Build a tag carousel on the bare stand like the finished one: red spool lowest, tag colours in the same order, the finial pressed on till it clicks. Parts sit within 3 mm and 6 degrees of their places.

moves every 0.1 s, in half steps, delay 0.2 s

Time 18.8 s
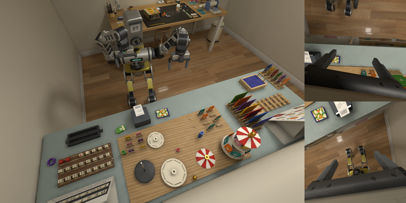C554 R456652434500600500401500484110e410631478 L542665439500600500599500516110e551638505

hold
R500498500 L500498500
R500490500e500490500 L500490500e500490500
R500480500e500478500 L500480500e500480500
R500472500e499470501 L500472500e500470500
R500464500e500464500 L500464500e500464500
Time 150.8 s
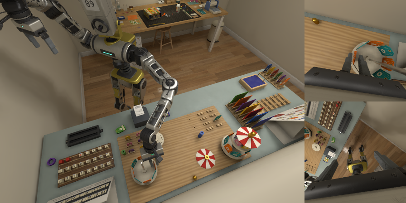C554 R377590391500600500410500544110e367571453 L500699288513590459405500469020e522640376

L546456530500478500500
L573476551500468500500
L593492562500464500500
L600500566501462501500
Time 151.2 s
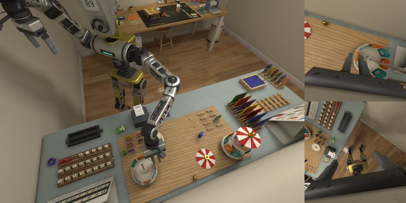C554 R377590391500600500410500544110e367571453 L505691292517590460408500461020e526637379

L601502571501462501500
L601500571500462500500
L600500569500462500500
L600502569501460499500
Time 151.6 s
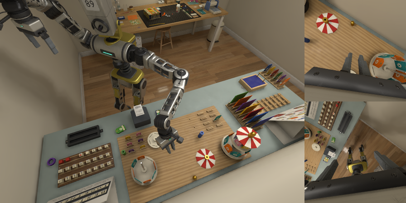C554 R377590391500600500410500544110e367571453 L526691306527590467423499436020e539637391

L600502569501460499500
L601500571501462501500
Re500498500 L601500571501462501500e523502556
L600500569500462500500e521506551
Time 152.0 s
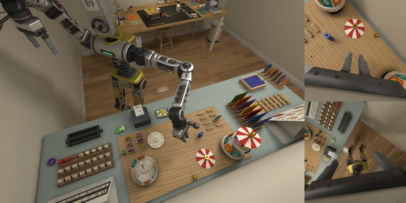C554 R377590391500600500410500544110e367571453 L551691323536590477448499414020e549636408

L600500569500462500500e516504546
L601500571501462499500e512502542
L600502569500462500500
L599508568500462500500
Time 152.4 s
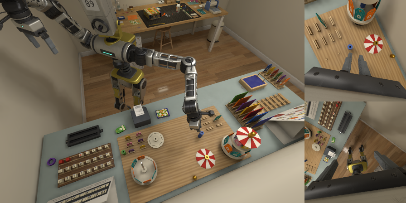C554 R377590391500600500410500544110e367571453 L570691337540591487471499404020e552637416

L596518568500460500500
L593534565501460499500
L589546561500462500500e497510497
L587554560500464500500
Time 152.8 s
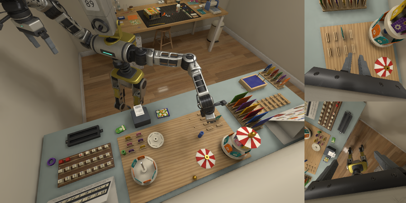C554 R377590391500600500410500544110e367571453 L594694354542591501505499400020e554636423

L573548551500468500500
L551532536501478499500
L529518519500488500500
hold
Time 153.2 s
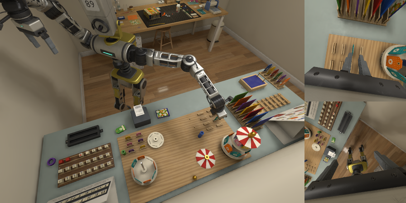C554 R378590391500600500410500544110e367571453 L612704367540591512530500405020e553638419

hold
hold
hold
L500508500
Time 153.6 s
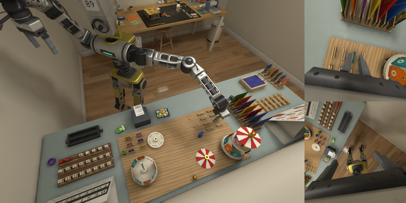C554 R377590391500600500410500544110e367571453 L614706368539591514533500406020e552638418

L497516500500500497500
L496524499
L497530500
L499524499
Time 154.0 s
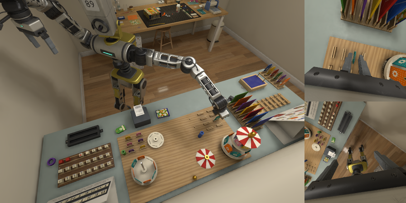C554 R377590391500600500410500544110e367571453 L614707368540591513533499406020e552638418

L499514499
L500506500
hold
hold
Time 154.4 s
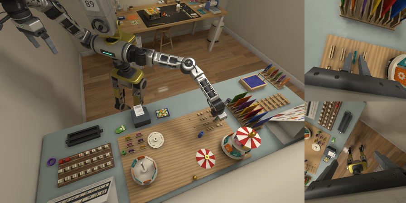C554 R377590391500600500410500544110e367571453 L613712368540590514533499406020e552639416

L500500500500500500480
hold
hold
hold
